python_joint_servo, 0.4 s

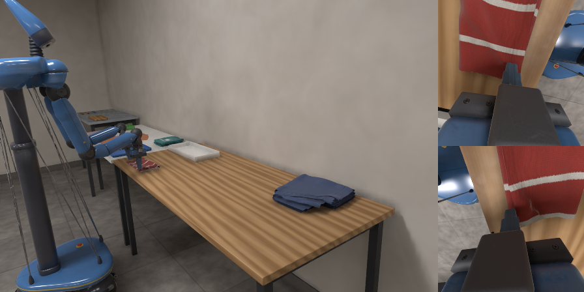R joints -9 9 97 4 -105 -82, 486 -134 32, 0 7 -100, 100 5 0, 0. L joints -9 8 98 13 -99 -75, 499 100 36, 8 -24 -97, -100 -7 -7, 0. Torso joints 691. Base. Camera -124 -2042 628, 53 81 -24, 83 -56 -5
right.servo_j([-0.160, 0.164, 1.684, 0.072, -1.839, -1.439])
right.gripper.move(0.000)
left.servo_j([-0.155, 0.145, 1.704, 0.225, -1.721, -1.306])
left.gripper.move(0.000)
torso.move(0.691)
base.move(0.000, 0.000, 0.000)

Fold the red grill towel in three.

right.servo_j([-0.180, 0.172, 1.723, 0.067, -1.832, -1.396])
left.servo_j([-0.201, 0.173, 1.716, 0.156, -1.743, -1.295])
